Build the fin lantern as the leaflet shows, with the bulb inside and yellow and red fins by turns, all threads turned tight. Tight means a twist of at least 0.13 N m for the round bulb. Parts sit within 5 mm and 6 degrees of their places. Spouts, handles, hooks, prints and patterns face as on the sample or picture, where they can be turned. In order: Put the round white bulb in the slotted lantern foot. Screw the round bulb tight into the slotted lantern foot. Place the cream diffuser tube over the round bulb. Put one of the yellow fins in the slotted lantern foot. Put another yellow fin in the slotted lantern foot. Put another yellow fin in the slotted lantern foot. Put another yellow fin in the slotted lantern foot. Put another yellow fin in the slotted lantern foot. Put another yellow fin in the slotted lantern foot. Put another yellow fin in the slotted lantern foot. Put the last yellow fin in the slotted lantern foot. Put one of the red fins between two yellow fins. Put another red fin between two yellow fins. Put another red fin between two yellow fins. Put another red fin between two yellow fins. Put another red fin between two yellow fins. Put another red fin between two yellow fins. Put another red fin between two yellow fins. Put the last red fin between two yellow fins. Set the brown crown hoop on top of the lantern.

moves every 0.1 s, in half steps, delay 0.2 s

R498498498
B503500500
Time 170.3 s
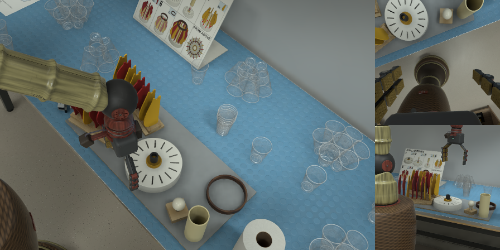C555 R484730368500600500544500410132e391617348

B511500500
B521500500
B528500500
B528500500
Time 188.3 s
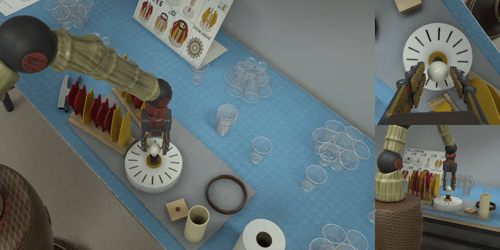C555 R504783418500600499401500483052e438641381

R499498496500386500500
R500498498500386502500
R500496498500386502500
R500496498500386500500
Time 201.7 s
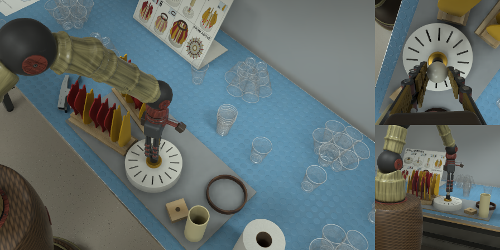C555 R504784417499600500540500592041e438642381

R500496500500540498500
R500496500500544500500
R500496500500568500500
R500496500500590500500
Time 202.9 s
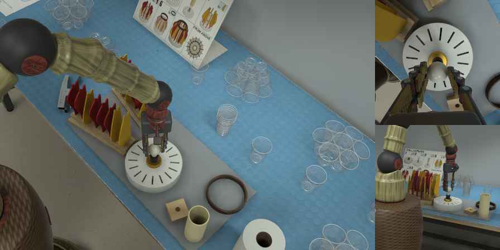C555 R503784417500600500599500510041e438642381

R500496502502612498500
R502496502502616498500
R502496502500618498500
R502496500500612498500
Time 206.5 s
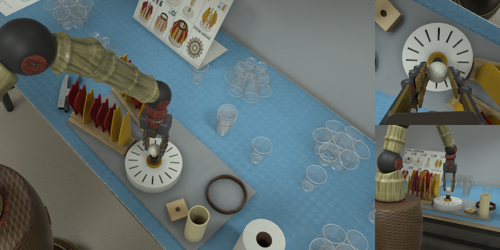C555 R503785418500600500407500537041e438642381

R500496498500552500500
R500496498500542500500
R500496498500526500500
hold
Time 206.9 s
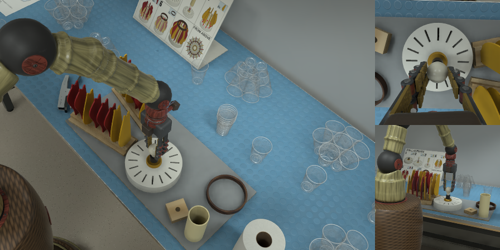C555 R504785418500600500428500570041e438643381

hold
hold
R500496498500498500511
hold
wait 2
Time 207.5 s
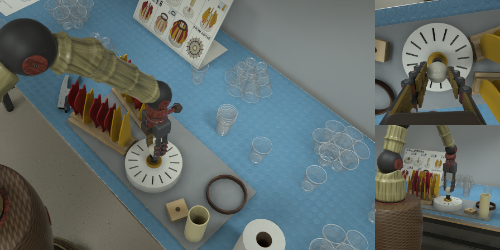C555 R504785418500600500437500578041e438643381

hold
hold
hold
hold
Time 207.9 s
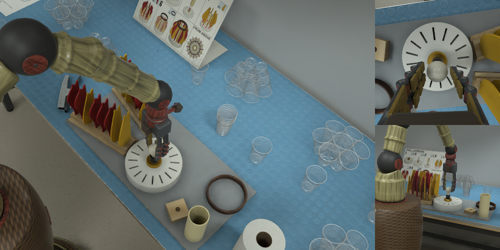C555 R504784418500600500437500577052e438643381

R499498496500492500500
R499498496500478500500
R499498496500454500500
R500496498500432500500
R498496498500416502500
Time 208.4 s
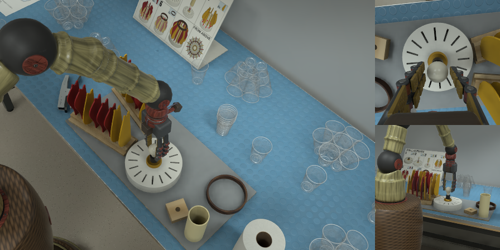C555 R504785418500600499432500573052e438643381

R498496498500412502500
R499496496502424500500
R499496496502444500500
R499496496500466500500
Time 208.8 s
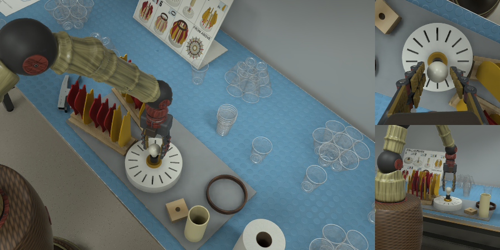C555 R504785418500600499402500522052e438643381

hold
hold
hold
hold
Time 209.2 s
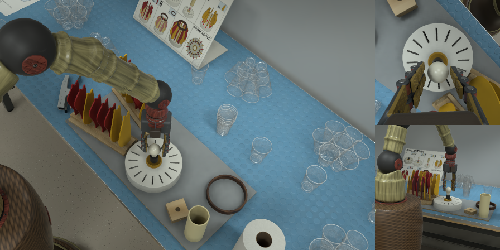C555 R504784418500600499400500501052e438643381

R497496497502500500486
Re514498509
R499498496500500500500
R500498498
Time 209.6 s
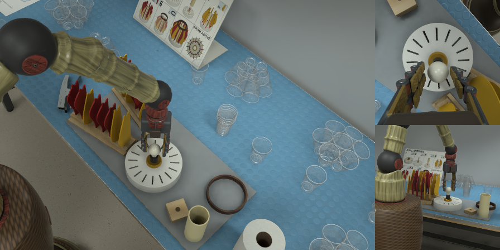C555 R504784418500600500400500501052e438642381

hold
hold
hold
hold
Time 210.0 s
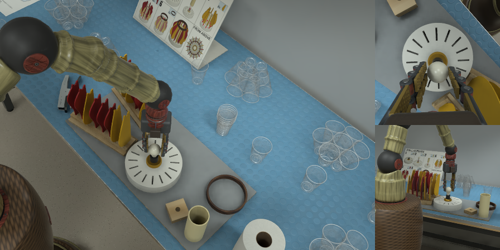C555 R503785418500600499400500501042e439642381

hold
hold
R501496496500506500500
R501496496500518500500
R501496496500526500500
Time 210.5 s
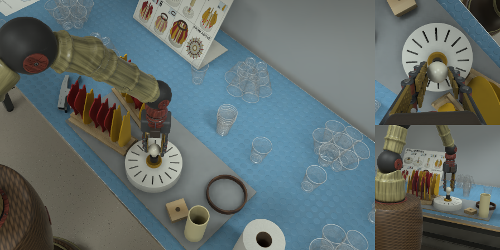C555 R503785418500600499400500501041e439642381

R502496498500530500500
R502496498500532500500
R499496496500532500500
R499496496500526500500
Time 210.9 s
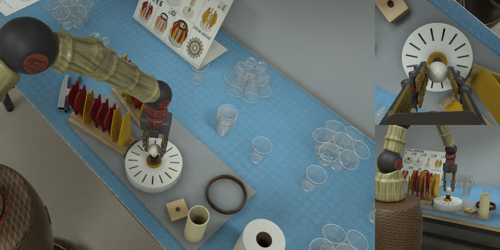C555 R503785418500600499402500518041e439642381

hold
hold
hold
R499496496500510500500
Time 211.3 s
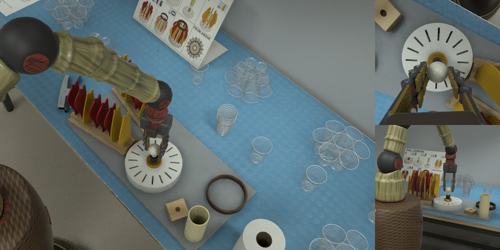C555 R504785418500600500405500531041e439642381

R499496496500516500500
hold
hold
hold
R500496498500504500540
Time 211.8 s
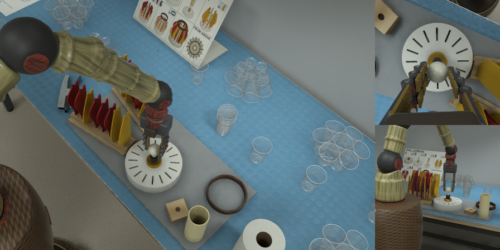C555 R504785418500600500407500537041e439642381

R500496498500504500540
R500496498500502500540
R499496496500502500540
R499498496500502500535
hold
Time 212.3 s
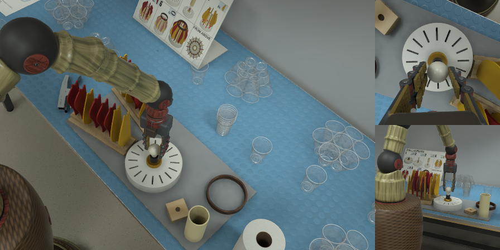C555 R504785418500600500407500538048e439642381

hold
R498496498
hold
hold
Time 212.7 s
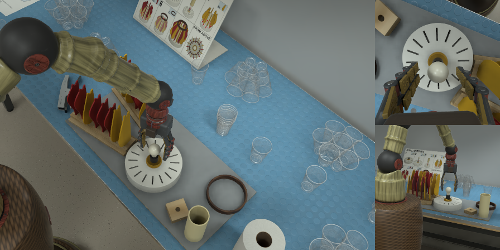C555 R504785418499600499408500539083e439642381

R499488496
R499474496
R501448496
R501424496
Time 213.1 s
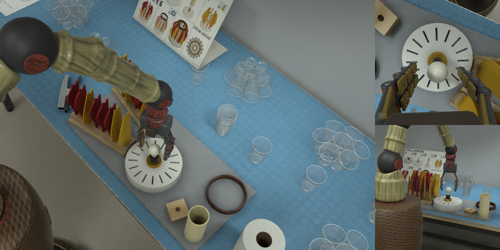C555 R504784418499600499408500539083e438641381

R506402488
R513390475
R525392457
R536410441500500500500
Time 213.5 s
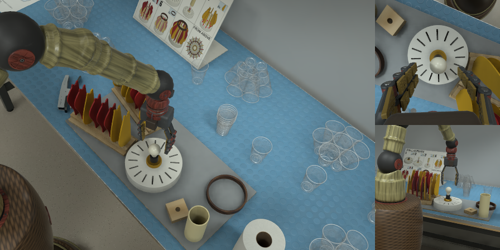C555 R504771417500600500408500539083e433636378

R546438420
R556464403
R561488390
R563510387
